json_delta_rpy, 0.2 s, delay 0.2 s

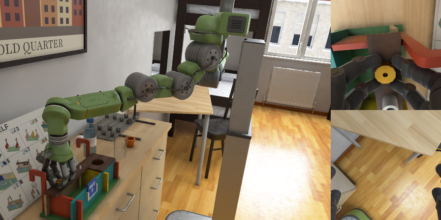R 161 -721 226, 34 -28 -90, -71 -71 -5, 126, tips 18 -74 147, 18 74 147, -18 74 147, -18 -74 147. L 445 667 115, 1 -1 -100, 99 -10 1, 13, tips 18 15 147, 18 -14 146, -18 -15 147, -18 14 146. Base. Camera -92 1393 686, 24 -92 -32, -96 -28 9

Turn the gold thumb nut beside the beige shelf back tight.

{"left": {"grip": 0.00, "thumb": {"thumb_x": 0.0, "thumb_y": -3.3, "thumb_z": 0.0}, "index": {"index_x": 0.0, "index_y": 0.5, "index_z": 0.2}, "middle": {"middle_x": 0.0, "middle_y": 4.2, "middle_z": 0.1}, "ring": {"ring_x": 0.0, "ring_y": -3.5, "ring_z": 0.1}}}
